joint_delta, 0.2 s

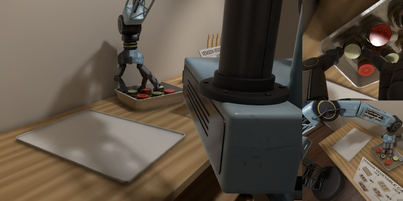R joints -29 70 -10 54 8 58 111, 872 363 66, 1 -4 -100, 0 -100 4, 41, tips 0 -33 176, 30 119 162, 0 31 178, -30 114 165. Torso joints 644. Camera -340 305 398, 95 -2 -31, -2 -100 2

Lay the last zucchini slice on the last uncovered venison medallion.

R500498500500500502500503t500498500i500500500m500501500r500500500
